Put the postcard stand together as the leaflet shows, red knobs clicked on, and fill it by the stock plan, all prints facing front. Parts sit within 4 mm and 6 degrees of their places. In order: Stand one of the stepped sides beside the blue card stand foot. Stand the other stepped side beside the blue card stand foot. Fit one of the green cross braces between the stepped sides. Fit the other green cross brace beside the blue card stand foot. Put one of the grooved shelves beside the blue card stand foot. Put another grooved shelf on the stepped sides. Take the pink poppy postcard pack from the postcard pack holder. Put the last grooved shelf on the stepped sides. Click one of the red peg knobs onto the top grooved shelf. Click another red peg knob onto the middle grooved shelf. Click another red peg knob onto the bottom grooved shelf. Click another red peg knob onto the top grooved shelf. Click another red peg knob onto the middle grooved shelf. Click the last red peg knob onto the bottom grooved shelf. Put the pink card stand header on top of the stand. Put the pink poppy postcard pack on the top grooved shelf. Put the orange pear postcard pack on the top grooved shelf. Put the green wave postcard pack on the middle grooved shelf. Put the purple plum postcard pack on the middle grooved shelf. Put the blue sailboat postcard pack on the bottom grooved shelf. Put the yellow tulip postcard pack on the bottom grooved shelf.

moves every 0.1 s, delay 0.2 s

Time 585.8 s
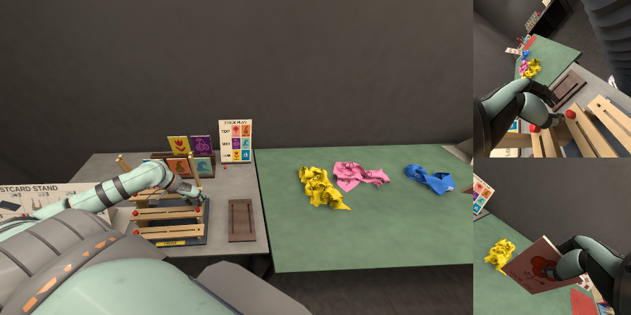C544 R628537294504599516523483596003t513531605i521546606m506547606e629528197 L459633332499600500400499490022t513478605i520444606m505443605e384582282 E528544

L466489503502484504500e489485475
L465490504502483504500e491487475
L466487507502483504500
L468483512502483504500
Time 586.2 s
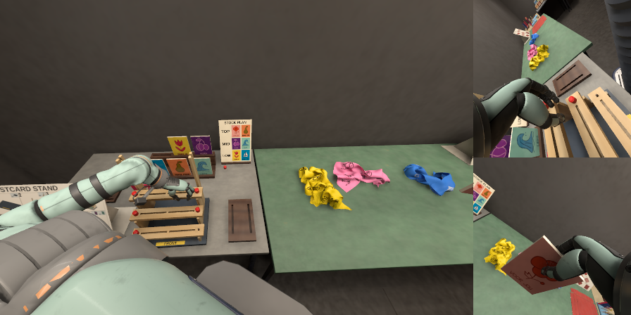C544 R628538294504599516523483596003t513531605i521546606m506547606e629528198 L446627334492600502406493467022t513478605i520444606m505443605e379575272 E528544

L471479520503484504500
L474476526503484503500
L477476532503484503500
L479476537503484503500
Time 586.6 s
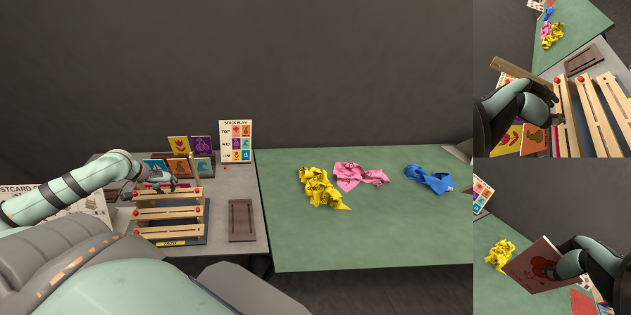C544 R628538294504599516523483596003t513531605i521546606m506547606e629528198 L433619341487599503418491444022t513478605i520444606m505443605e377569270 E528544

L482479541503484502500
L484483542503484502500
L487488538503484502500e504493525
L490494531503485502500e505498521
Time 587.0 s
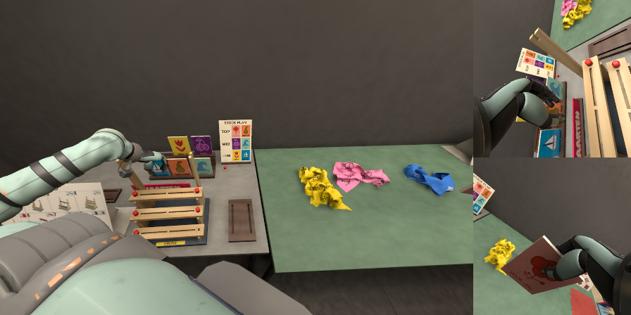C544 R628538294504599516523483596003t513531605i521546606m506547606e629528198 L424610358483599502434491425022t513478605i520444606m505443605e377562280 E528544

L494499519503488502500e504499514
L498501508503492501500
L500500502502496500500
L500499499
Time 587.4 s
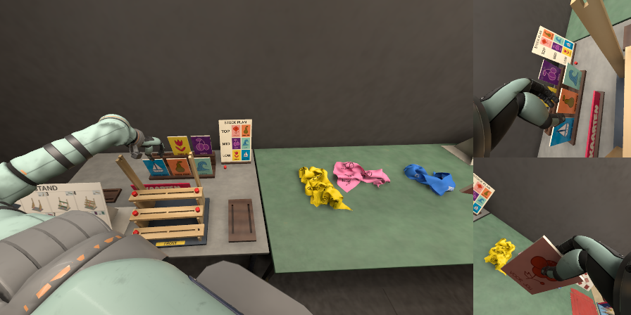C544 R628537294504599516523483596003t513531605i521546606m506547606e629528197 L420608369480598502451492413022t513478605i520444606m505443605e378561286 E528544

hold
hold
B500500499
B499499492
